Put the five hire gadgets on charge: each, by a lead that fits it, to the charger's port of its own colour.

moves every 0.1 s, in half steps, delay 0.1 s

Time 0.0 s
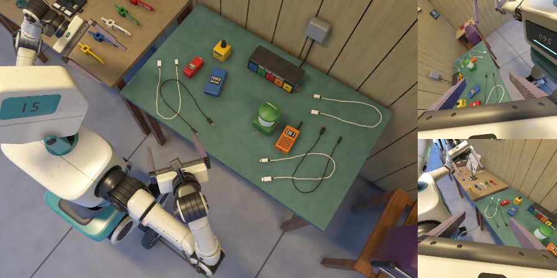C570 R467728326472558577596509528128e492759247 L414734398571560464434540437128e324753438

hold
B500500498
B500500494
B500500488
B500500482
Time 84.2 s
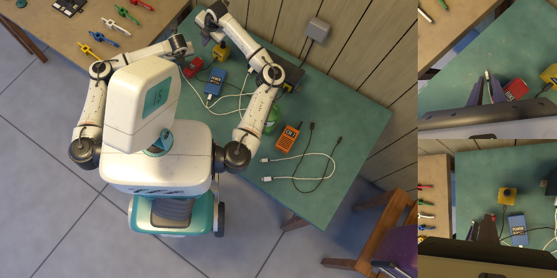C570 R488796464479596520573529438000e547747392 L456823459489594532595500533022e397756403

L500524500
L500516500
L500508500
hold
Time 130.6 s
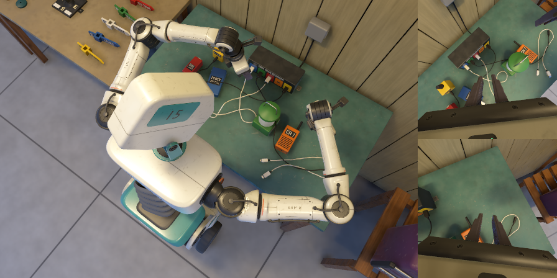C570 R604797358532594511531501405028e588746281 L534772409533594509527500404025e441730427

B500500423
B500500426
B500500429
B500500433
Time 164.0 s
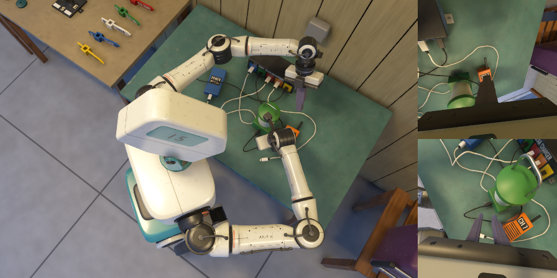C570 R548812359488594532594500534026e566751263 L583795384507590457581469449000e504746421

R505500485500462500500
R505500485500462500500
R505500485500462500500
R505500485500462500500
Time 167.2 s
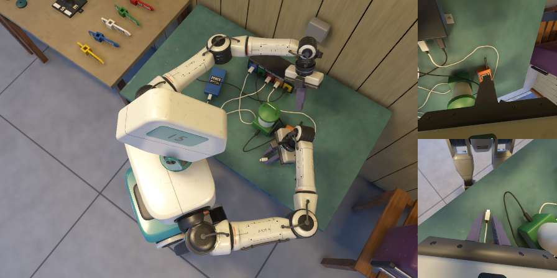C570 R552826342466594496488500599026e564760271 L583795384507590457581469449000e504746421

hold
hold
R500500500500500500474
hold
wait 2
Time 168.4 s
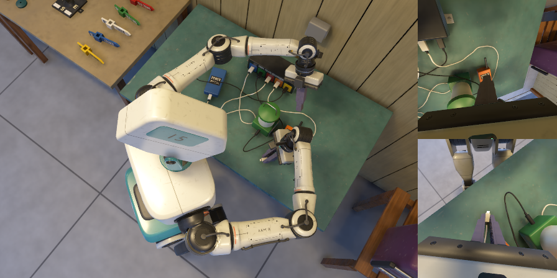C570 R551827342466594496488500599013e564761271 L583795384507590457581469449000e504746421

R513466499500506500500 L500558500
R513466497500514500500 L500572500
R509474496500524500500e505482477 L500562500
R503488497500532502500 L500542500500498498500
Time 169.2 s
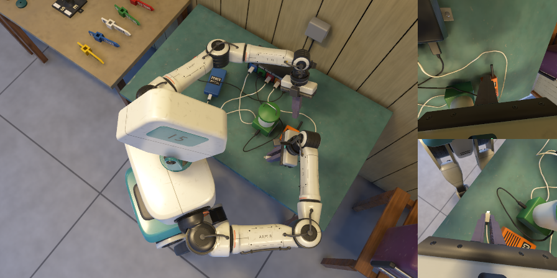C570 R554819341466594507520500598013e565757263 L583813384508590457581469451000e503755423

R502498500500536500500
R502498498500536500500 L500498500
R502500498500536500500
R502500500500538500500
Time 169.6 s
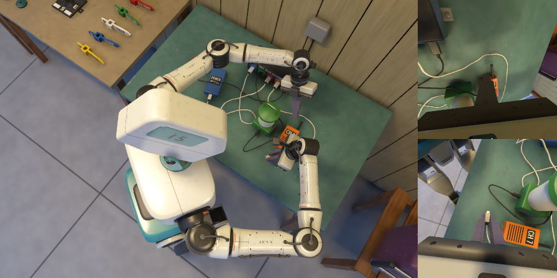C570 R554819341470594516546500589013e565757256 L583813384508590457581469451000e503755423

R502500498500538500500
R502500498500536500500
R504500499500536500500
R504500499500536500500
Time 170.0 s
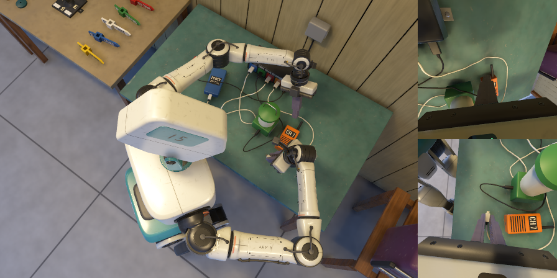C570 R555819341476594524570500572013e565757250 L583813384508590457581469451000e503755423

R504502499500536500500
R506502499500538500500
R506502501500538500500
R506502499500536500500
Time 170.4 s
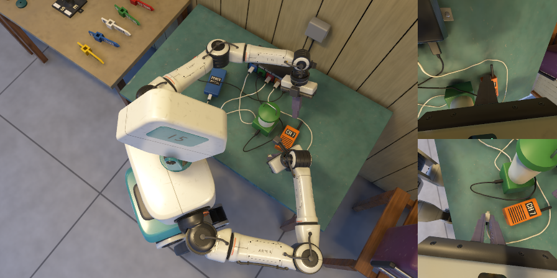C570 R556819341483594530587500549013e564756246 L583813384508590457581469451000e503755423

R504502499500536500500e499490487
R504502499500538500500
R506502499500538500500
R507502497500536502500
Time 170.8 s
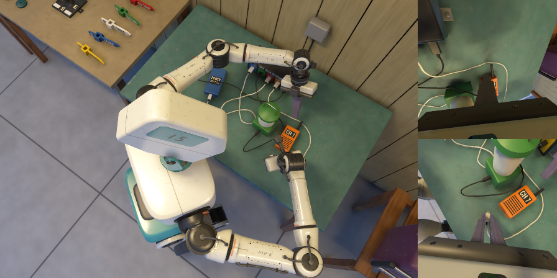C570 R557819341493594534597500522013e564755243 L583813384508590457581469451000e503755423

R506502499500536500500
R506502499500538500500
R504502499500538500500
R506504499500536500500
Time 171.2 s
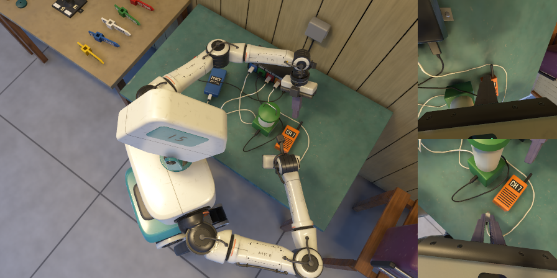C570 R559820341502594534600500494013e564755242 L583813384508590457581469451000e503755423

R506504501500536500500
R506504501498538500500
R506504501498536500500
R506504501500534500500
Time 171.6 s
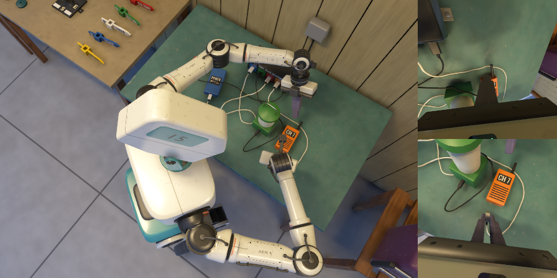C570 R560821341512594532594500466013e564756245 L583813384508590457581469451000e503755423

R506504501500526500500
R505504503500516500500
hold
hold
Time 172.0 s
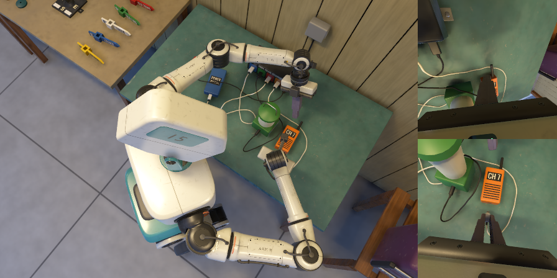C570 R561822341518594529585500448013e565756248 L583813384508590457581469451000e503755423

hold
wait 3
R502504502 L501508496
R505506507 L500518492
R507508514 L501530488500502500500
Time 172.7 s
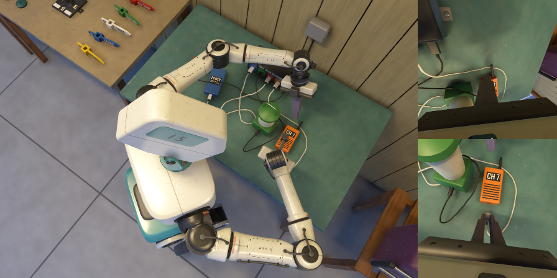C570 R562822342518594529585500448013e565757248 L583814383508590457581469451000e503755423

R510508519 L501538484
R512506521500502500500 L500538482
R512504521 L498532483500500502500
R512500519502500498500e501496513 L499520487
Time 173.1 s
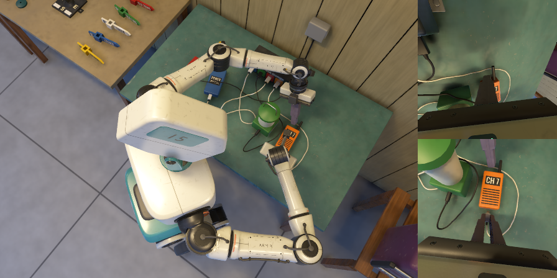C570 R564824346518594529585500447013e565757252 L583822380508590457581469450000e503759422

R513500517e501492513 L498512491
R511502517e501498515
R512500521
R513500523
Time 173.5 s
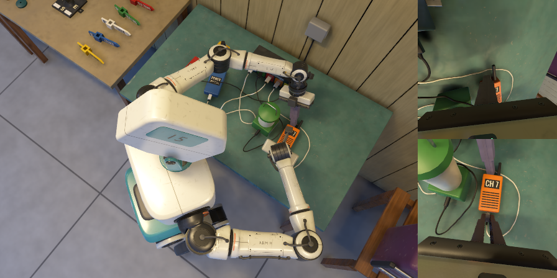C570 R566824349518594528585500447013e565757255 L582824379508590457581469450000e504760421

R515500524505500497500
R514500521
R512500519
R513500517
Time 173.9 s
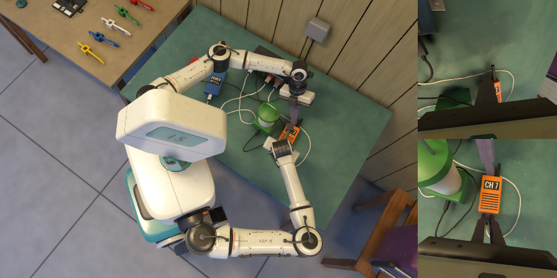C570 R567824351518594528585500447013e565757257 L583824380509590458581469451000e503760421

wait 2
R510500512
R505500505
R501500496504500499500
R494500489
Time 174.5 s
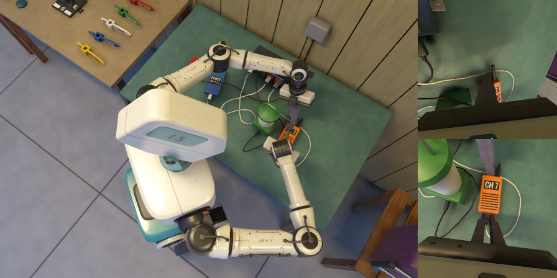C570 R567824351518594529585500447013e565757257 L583824380509590458581469451000e503760421

R493500486
R494500489500502500500
R495500493
hold
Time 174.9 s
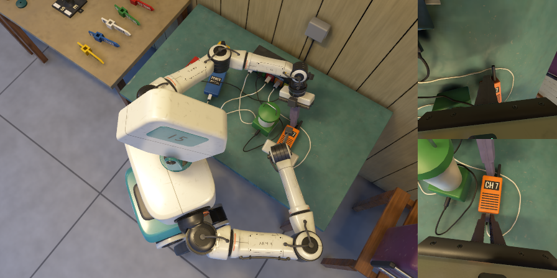C570 R566824348518594530585500447013e565757254 L582824378507590457581469450000e504760421

hold
hold
R498500498498500500512
hold
R500500500
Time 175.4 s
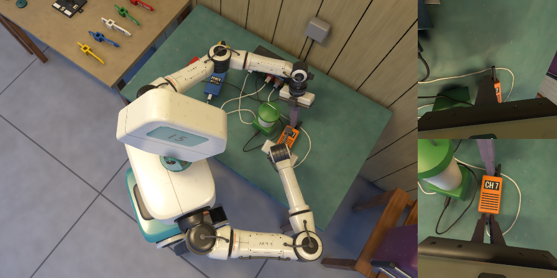C570 R565824348518594529585500447013e565757254 L582824378507590457581469450000e504760421

hold
hold
hold
R498488498 L503488507
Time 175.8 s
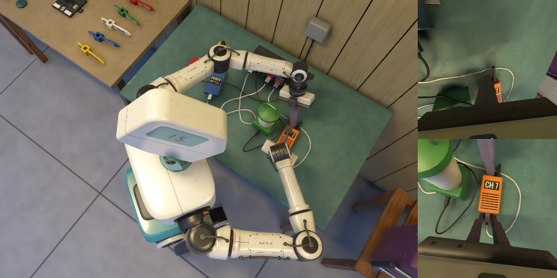C570 R565824348518594529585500447025e565757254 L582824378507590457581469450000e504760421

R498474491500500500515 L503474515
R497456475 L500456527
R498446454 L496444538500500500540
R498444432 L486442556
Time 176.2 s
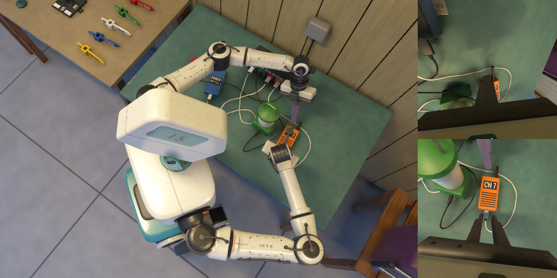C570 R565817344518594529585500447025e565754252 L582817383507590457581469450000e503758422

R502450416 L472450572
R503456411 L452460578
R502460406 L434468576
R502460408e459480405 L421472569
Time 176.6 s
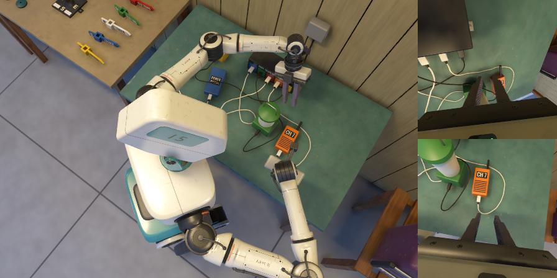C570 R565806325519594529585500447040e561749234 L575807398508590457581469450039e497753429

R502462415e456482413 L411476560
R500470434e463486437 L405478551
R499478457 L401480542
R500488480 L400480527
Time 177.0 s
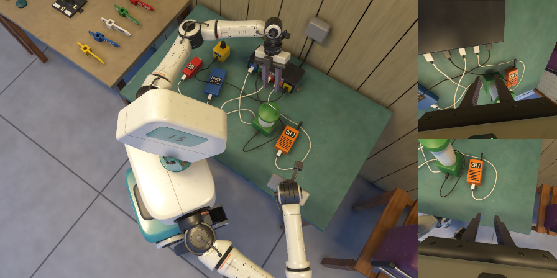C570 R565798309519594529585500447040e552746216 L555801411508590457581469450040e478751442

L403482514
L424486502
L448490493
L475494492
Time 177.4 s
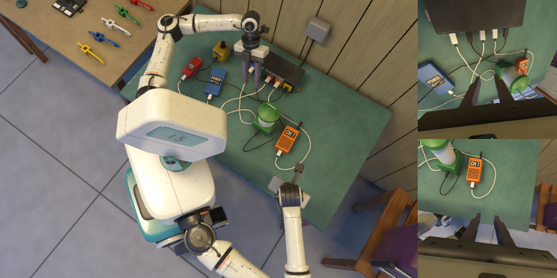C570 R565797307518594529585500447040e551745214 L536797414508590457581469450040e458751448

hold
L500500500
hold
hold
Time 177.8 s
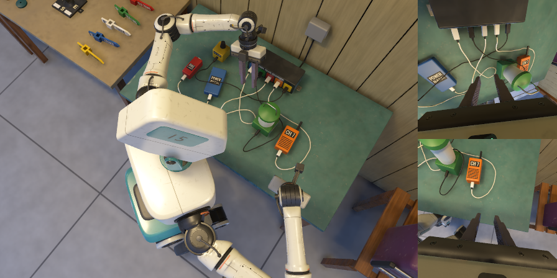C570 R565797307518594528585500447040e551745214 L534797413507590457581469450040e456750449

hold
hold
hold
hold
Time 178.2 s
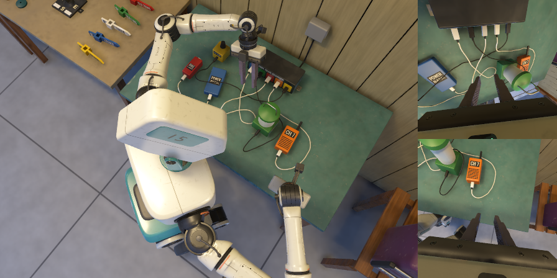C570 R565797307518594528585500447040e551745214 L534797413507590457581469450040e456750449

hold
hold
hold
hold
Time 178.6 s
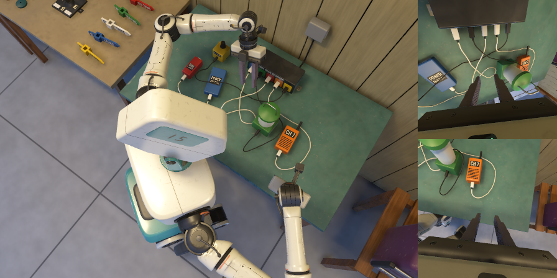C570 R565797307518594528585500447040e551745214 L534797413507590457581469450040e456750449

done
